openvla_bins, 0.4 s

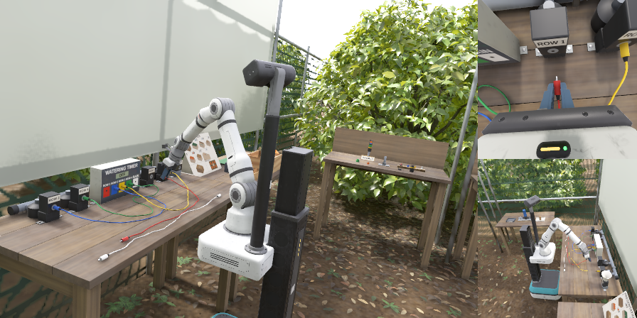R -409 96 1959, -49 80 35, 40 -15 90, 12. Base. Camera 620, 11 -97 -21

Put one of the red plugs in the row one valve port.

112 131 132 129 126 127 0 128 128 128
